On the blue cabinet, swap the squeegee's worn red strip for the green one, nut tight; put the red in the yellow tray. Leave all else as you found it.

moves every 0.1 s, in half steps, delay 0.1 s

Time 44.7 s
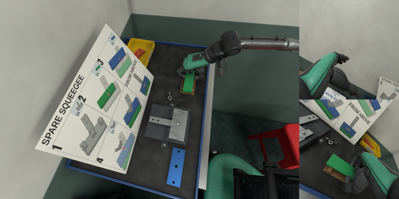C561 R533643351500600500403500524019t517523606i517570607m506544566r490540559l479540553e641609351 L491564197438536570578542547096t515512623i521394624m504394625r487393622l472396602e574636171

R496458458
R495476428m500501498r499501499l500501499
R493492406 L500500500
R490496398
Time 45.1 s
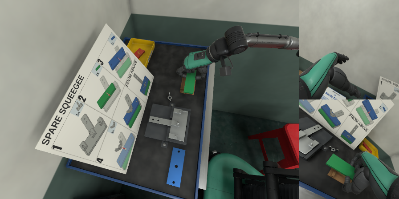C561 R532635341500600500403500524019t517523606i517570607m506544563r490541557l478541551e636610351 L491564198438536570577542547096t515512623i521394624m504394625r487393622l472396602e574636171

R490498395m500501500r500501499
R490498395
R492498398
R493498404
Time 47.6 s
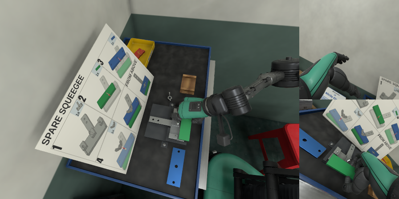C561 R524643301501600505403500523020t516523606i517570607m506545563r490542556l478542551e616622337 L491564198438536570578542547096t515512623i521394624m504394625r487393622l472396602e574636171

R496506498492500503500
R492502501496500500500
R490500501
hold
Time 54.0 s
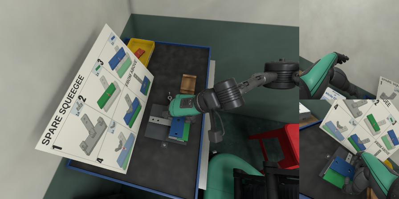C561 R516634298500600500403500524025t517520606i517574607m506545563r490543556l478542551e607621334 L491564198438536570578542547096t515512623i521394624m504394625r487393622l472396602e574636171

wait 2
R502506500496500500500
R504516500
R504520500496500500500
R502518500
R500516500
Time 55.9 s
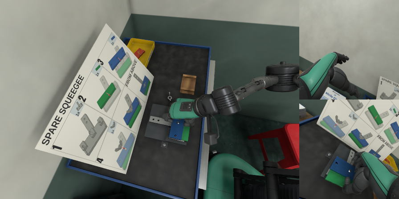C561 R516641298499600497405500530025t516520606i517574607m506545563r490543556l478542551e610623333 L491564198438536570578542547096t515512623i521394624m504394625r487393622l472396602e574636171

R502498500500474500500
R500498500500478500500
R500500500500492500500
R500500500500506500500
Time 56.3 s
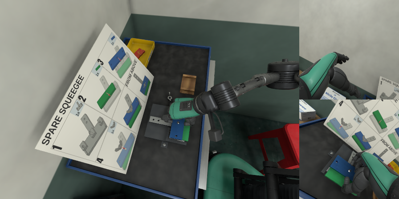C561 R516641298499600497402500517025t518520607i517574607m506545563r490543556l478542551e612622334 L491564198438536570578542547096t515512623i521394624m504394625r487393622l472396602e574636171

R500500498500514500500
hold
hold
hold
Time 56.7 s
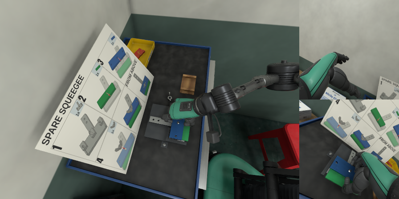C561 R516641298499600497403500524025t517520607i517574607m506545563r490543556l478542551e611623333 L491564198438536570578542547096t515512623i521394624m504394625r487393622l472396602e574636171

Rt501505499i500495499
R502496500t499500500i500499500
Rt499499500i500501500
R500494500t498498501i500502500
R500482500t500497501i500502500
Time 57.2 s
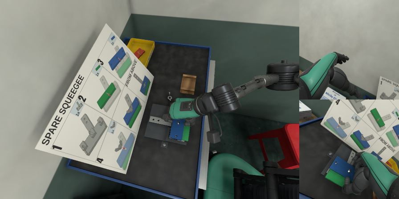C561 R516640298499600497403500524026t516519607i517575607m506545563r490543556l478542551e611623333 L491564198438536570578542547096t515512623i521394624m504394625r487393622l472396602e574636171

R500468504t500496501i499504501m500499504r500499502l500499501
R498460520502502500500m500498507r500498506l501498505
R494464543i499502501m500498508r500499504l501499504
R489478571502504500500m500500506r500497504l501499506
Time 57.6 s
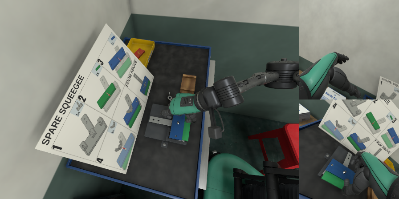C561 R516634301499600498403500524031t516515608i516579608m506543568r490541559l478540554e609621334 L491564197438536570578542547096t515512623i521394624m504394625r487393622l472396602e574636171

R485492590500504500500m500500504r500498504
R486500600502506498500l500499504
R486500600502506500500r500500502l500500502
R486500588r500500502
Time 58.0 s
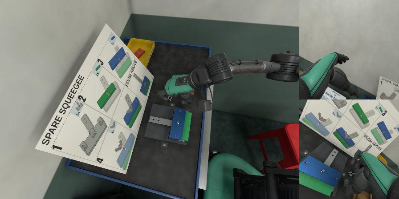C561 R514633320500600499404501528031t516515608i516579609m506543573r490539564l478539559e612618339 L491564198438536570578542547096t515512623i521394624m504394625r487393622l472396602e574636171

R489504569502504500500
R494514543r500501501
R498524518r500501501
R500520504
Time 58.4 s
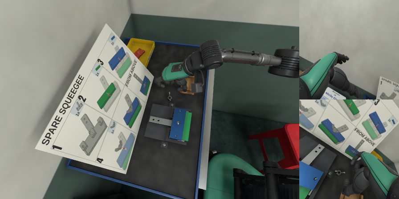C561 R512635332500600500404500530031t516515608i516579609m506543574r490540565l478539560e614615342 L491564198438536570578542547096t515512623i521394624m504394625r487393622l472396602e574636171

hold
hold
R500508496500502500500t500503499i500497499
R497518490t501505499i501495499
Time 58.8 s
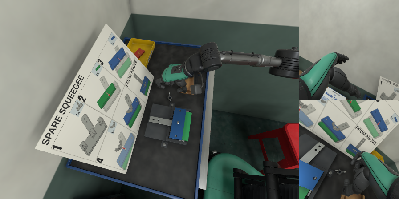C561 R512636332500600500405500530031t516515608i516579609m506543574r490540566l478539560e615616342 L491564198438536570578542547096t515512623i521394624m504394625r487393622l472396602e574636171

R497526486500504500500
R497528486500506500500t501504499i501495500
R497528490t500504499i500495500e504506498
R497526494t500503500i500495500
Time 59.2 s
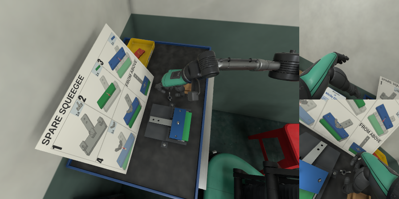C561 R511643330500600500406500533021t516521606i517571608m506543574r490540566l478539560e615618340 L491564198438536570578542547096t515512623i521394624m504394625r487393622l472396602e574636171

R500524496i500495500
R502522498t501501500i501495500
R500516500t501503500i501495500
R500512500t501504500i501495500
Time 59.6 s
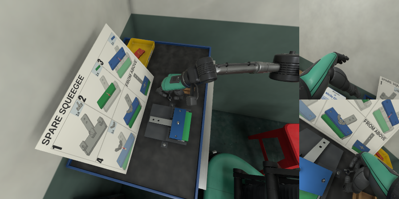C561 R511647329500600500406500533015t517524606i518565608m506543574r490540566l478539560e616619340 L491564198438536570578542547096t515512623i521394624m504394625r487393622l472396602e574636171

Rt500504500i500495500
Rt500504500i500495500
Rt500504500i500495500
Rt500504500i500495500
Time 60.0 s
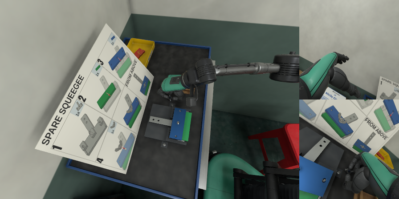C561 R511648329500600500406500533007t517529607i518560608m506543573r490540566l478539560e616619339 L491564198438536570577542547096t515512623i521394624m504394625r487393622l472396602e574636171

Rt500504500i500500499m500501501
Rt500500499i500499499
Rt501502498i501496498m500501500r500500499l500500499
Ri501495498m500500497r500500497l500500498
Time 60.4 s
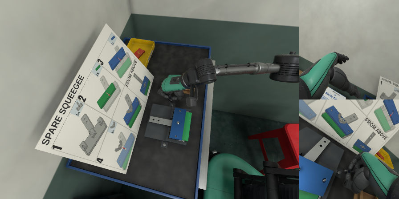C561 R511648329500600500406500533006t517530606i518559608m506544573r490540566l478539559e616619339 L491564198438536570578542547096t515512623i521394624m504394625r487393622l472396602e574636171

Rt501503499i501495498l501500497
Rt500503499i501494498m500500497r500500497
Rt500504498m500500497r500500497l501501498
R500494500500492500500i501493497m500500497r500500497l500500498
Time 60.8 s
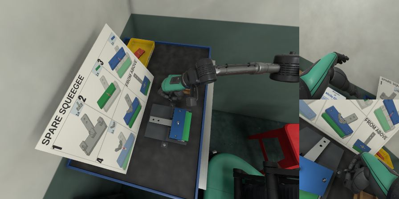C561 R511648329500600500406500533005t518532607i518559608m506544570r490540563l479539557e616619339 L491564197438536570577542547096t515512623i521394624m504394625r487393622l472396602e574636171

R500486500500480500500t499504497i501492496m500500497r500500497l500500498
R498470502500466502500
R500460500500454500500t500506497i502491495m500500497r500501498l500501498
R502450498500440500500
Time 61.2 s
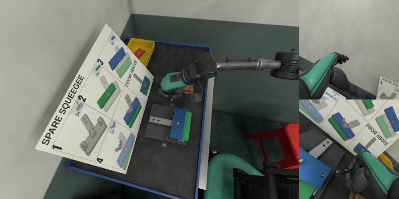C561 R511643329500600500401500511004t518532607i518559609m507544566r490540559l479540554e616616342 L491564198438536570578542547096t515512623i521394624m504394625r487393622l472396602e574636171

R502442496500428500500
R502446484498420500500t499506496m500501498r500501498l500501498
R505458469498414500500
R507476451498414500500
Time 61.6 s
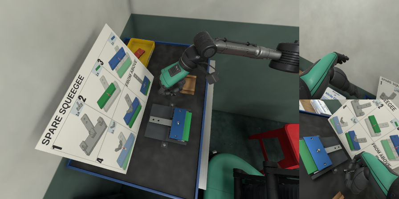C561 R511632326500600500410500457005t518532607i519559609m507545563r490542557l478541552e612611344 L491564198438536570577542547096t515512623i521394624m504394625r487393622l472396602e574636171

R510488437498414498500r499501499
R511496431500414498500
R511496429500414500500
R511496431498416500500
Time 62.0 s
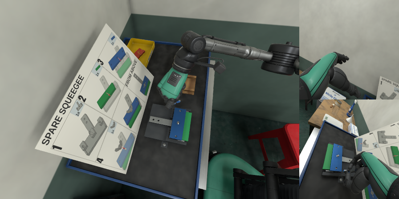C561 R513631312499600501451500413005t518532607i519559609m507545563r490542556l478541551e602609339 L491564198438536570577542547096t515512623i521394624m504394625r487393622l472396602e574636171

R512496435498418498500
R510496443500428498500
R509498451500440500500
R507506467500460500500
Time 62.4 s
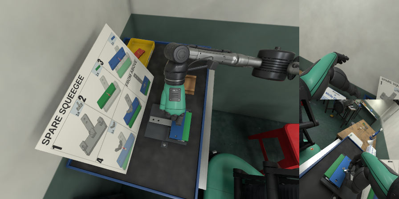C561 R515630300499600500501500400005t518532607i519559609m507545563r490542556l478541551e591606332 L491564198438536570577542547096t515512623i521394624m504394625r487393622l472396602e574636171

R504514482500478500500
R501512494
R500506498500498498500
R500500500
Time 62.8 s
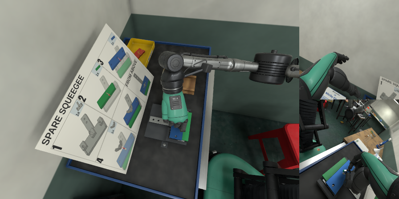C561 R516632297499600500511500401005t518532607i519559609m507545563r490542556l478541551e589606330 L491564198438536570578542547096t515512623i521394624m504394625r487393622l472396602e574636171

R500498500500500500500
R500500500500500500500
R502506500501500494500
R502510498503500488500
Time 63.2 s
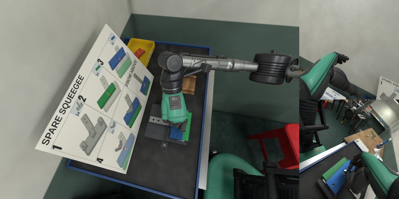C561 R516633297502600500511500401005t518532607i519559609m507545563r490542556l478541551e588606329 L491564198438536570578542547096t515512623i521394624m504394625r487393622l472396602e574636171

R500512498501500490500
R500512498
R500510500
R502508500500506500500
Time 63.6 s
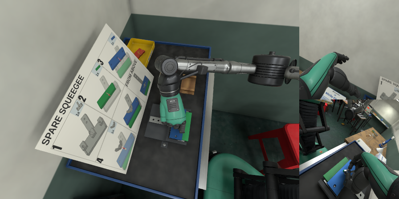C561 R516636297506600501511500401005t518532607i519559609m507545563r490542556l478541551e587606328 L491564197438536570578542547096t515512623i521394624m504394625r487393622l472396602e574636171

R500506502500536500500
R500502502502566500500
R500500500502584500500
R500500502500588500500
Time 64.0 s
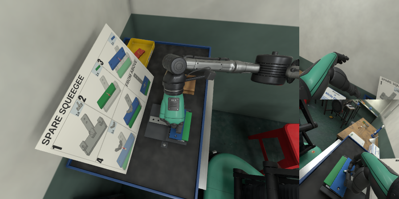C561 R516636297507600499473501404005t517532607i519558609m507545563r490542556l478541551e595611333 L491564198438536570578542547096t515512623i521394624m504394625r487393622l472396602e574636171

R500500502500588502500
R502500500500582502500
R502500500498554502500
hold
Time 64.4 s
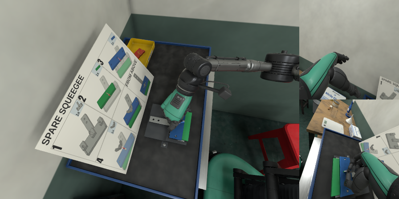C561 R516636298504600495429500429005t516532607i519559609m507545563r490542556l478541551e605615337 L491564198438536570578542547096t515512623i521394624m504394625r487393622l472396602e574636171

R500500498500504500500
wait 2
Rt501504497i501493496
R502496498t500502499i500497499
R502484498t500499500i500501500
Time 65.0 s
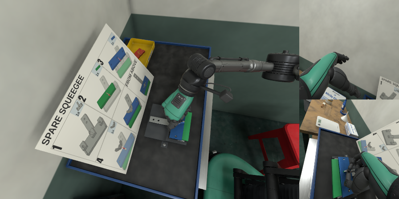C561 R516636298504600495426499433005t517532607i519559609m507545563r490542556l478541551e607616338 L491564198438536570578542547096t515512623i521394624m504394625r487393622l472396602e574636171

R500472500500502500500t500498500
R500466504498512504500t500497500i500503500m500500501
R503472508497524510500t500493500i499509499m500499505r500499504l500499504
R505476512495538515500i498509499m500500506l500499503
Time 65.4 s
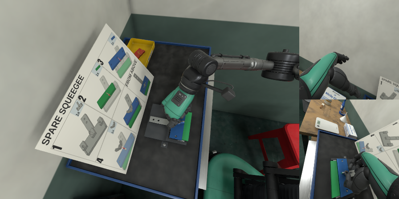C561 R515632298503600494424498435007t516530607i519560609m507545563r490542556l478541551e606615338 L491564197438536570578542547096t515512623i521394624m504394625r487393622l472396602e574636171

R505478514494548519500t501497499m500500506r500499507l501498506
R506480516492554521500m500500505r500499505
R505482514494552521500m500499505r500499505l501499504
R505484510494546519500r500500502
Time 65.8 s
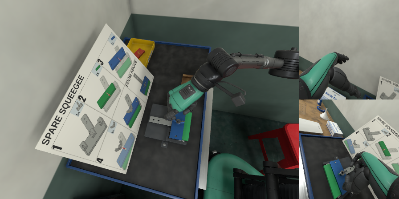C561 R516627301488599491408486463017t517525607i517569608m507544571r490541563l479539557e616617342 L491564198438536570578542547096t515512623i521394624m504394625r487393622l472396602e574636171

R503486508495538515500r500500501
R503490506495528511500r500500501
R500492504497520508500
R500496502498512504500
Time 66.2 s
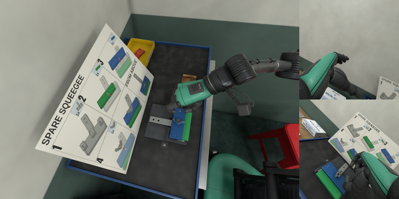C561 R516624303474596493404474492016t517525606i517569608m507543574r490540566l479539559e623620341 L491564197438536570578542547096t515512623i521394624m504394625r487393622l472396602e574636171

hold
hold
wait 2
R500502502
hold
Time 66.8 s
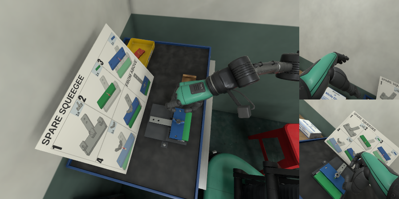C561 R516624303473596493404473495016t517525606i517569608m507543574r490540566l479539559e623620341 L491564198438536570578542547096t515512623i521394624m504394625r487393622l472396602e574636171

hold
hold
Rt504502501i500503502m500500501
Rt525515503i499521508m499499515r500499505l500500502
Rt543534495i502548506m497529545r499509534l500499513
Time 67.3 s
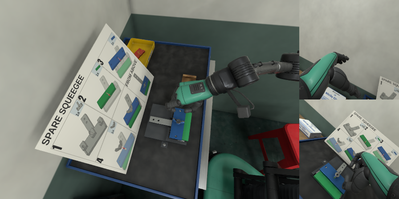C561 R516624303473596493404473495015t526528609i516575612m506542579r490540567l479539560e623620341 L491564198438536570578542547096t515512623i521394624m504394625r487393622l472396602e574636171

Rt543550482i504563490m497581543r494551553l493521540
Rt521557469i510549482m499601512r493596529l483564537
Rt496548469i509524484m501574485r494587499l481577512
Rt488529480i506508492r498548482l488557488
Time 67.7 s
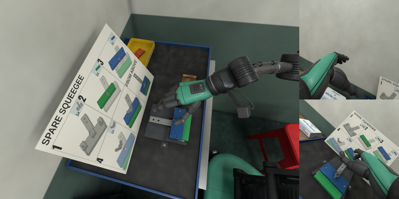C561 R516624303473596493404473495036t570584586i523639602m504632618r484613619l467580606e623620341 L491564198438536570578542547096t515512623i521394624m504394625r487393622l472396602e574636171

Rt494510492i500499501m500507495r500512491l497522488
Rt497493506i493478519m499479513r501494504l499504497
Rt493478514i490445530m499431515r502453517l502482510
Rt482464514i493420522m501404481r505414495l510441509
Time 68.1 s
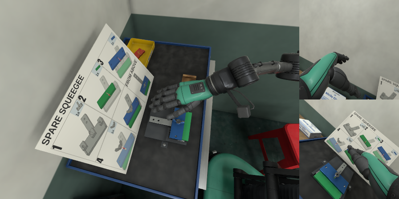C561 R516624303473596493404473495018t559598578i522629611m504633618r483632609l460617592e623620341 L491564198438536570578542547096t515512623i521394624m504394625r487393622l472396602e574636171

Rt471457502i498434508m503426454r506417458l516426479
Rt472464494i500465498m502468456r505454451l513446458
Rt482478494i500488498l509481466
Rt492491497i500496499m500499494r501499492l503498487
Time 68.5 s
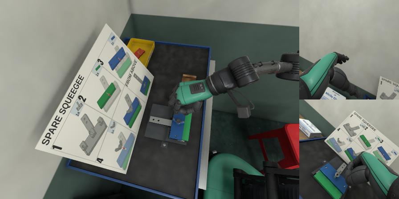C561 R516624303473596493404473495000t528551583i517555626m506544578r490540574l476538569e623620341 L491564198438536570578542547096t515512623i521394624m504394625r487393622l472396602e574636171

Rt498498499m500500497r500500495l501500495
R506504499t498498499i500496499r500501495l500501496
R516512496i500496499
R522520496r500500499
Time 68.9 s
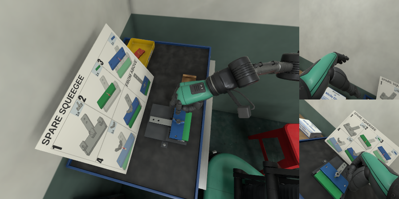C561 R518625303473596493404473495000t522545581i517549625m506544574r490540566l478539560e625621341 L491564198438536570578542547096t515512623i521394624m504394625r487393622l472396602e574636171

R522528496500502500500t499499499e529500507
R516530498
R508528499
R503522494
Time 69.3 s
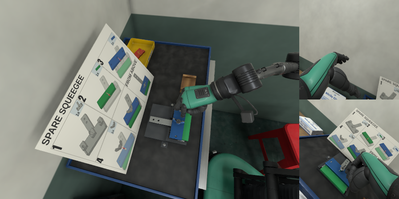C561 R521630303473596494404473496000t522544580i517548625m506544574r490540566l478539560e629621342 L491564198438536570578542547096t515512623i521394624m504394625r487393622l472396602e574636171

R506512483
R501502468
R486500455
R466498459
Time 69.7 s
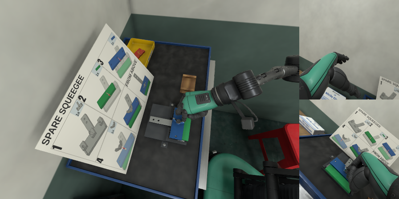C561 R520633297473596494404473496000t522544580i517546624m506544574r490540566l478539560e627623339 L491564198438536570577542547096t515512623i521394624m504394625r487393622l472396602e574636171

R453498474
R454498504i499504501
R469500535
R493500551500500502500
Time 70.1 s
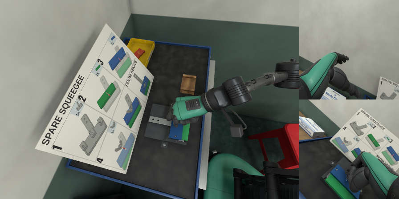C561 R513633295473596494404473496000t521544580i518545623m506544574r490540566l478539560e620625336 L491564197438536570577542547096t515512623i521394624m504394625r487393622l472396602e574636171

R521500554
R542500540i499504501
R552500513i499505502
R542500482
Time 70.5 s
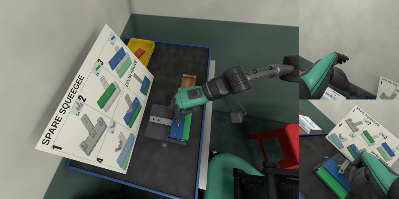C561 R518633304472596494404472496000t521544580i517550625m506544574r490540566l478539560e629621342 L491564198438536570578542547096t515512623i521394624m504394625r487393622l472396602e574636171

R524500457i500502501
R499500448i500498500
R473500448
R456500464i500499500
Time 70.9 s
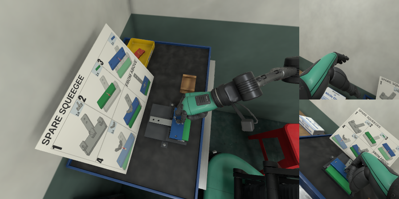C561 R519633296473596494404472496000t521544580i517547624m506544574r490540566l478539560e626624338 L491564198438536570577542547096t515512623i521394624m504394625r487393622l472396602e574636171

R449500495
R462500526
R485500550
R513500555
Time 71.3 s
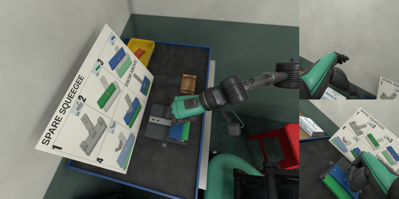C561 R512633297473596494404473496000t521544580i518546624m506544574r490540566l478539560e620625336 L491564197438536570578542547096t515512623i521394624m504394625r487393622l472396602e574636171

R537500547
R548500521i500501500
R547500491i500501500
R531500465
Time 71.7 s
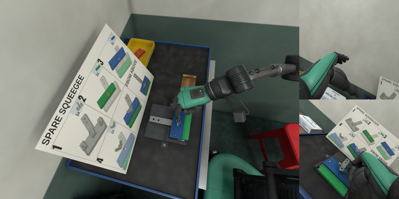C561 R519633304472596494404472496000t521544580i516554626m506544574r490540566l478539560e628622341 L491564198438536570578542547096t515512623i521394624m504394625r487393622l472396602e574636171

R505500447i501496499
R479500446i501495499
R458500458i501497499
R452502483i500498499
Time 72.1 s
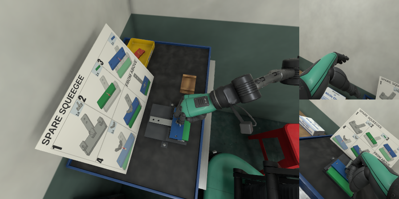C561 R519633296473596494404472496000t521544580i517547624m506544574r490540566l478539560e627624339 L491564198438536570577542547096t515512623i521394624m504394625r487393622l472396602e574636171

R457500516i500499500
R478500540
R503500556i499503502
R529500549i499505502
